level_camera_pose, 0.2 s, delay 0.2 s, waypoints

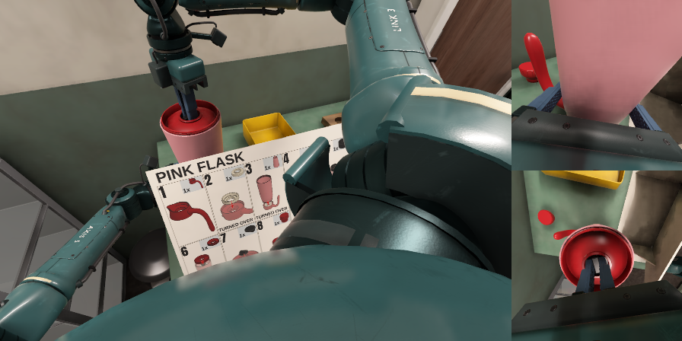R -140 266 400, 0 100 0, 69 0 -73, 11. L -140 460 399, 74 21 64, 65 0 -76, 107. Base. Head -51 48. Camera 542, 0 75 67, 100 0 0
R465566350500600500569500427011 L465615350574521564565500424107 B500500500 E500500

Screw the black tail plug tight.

R465566350500600501569500427015 L465615350574522564565501424097
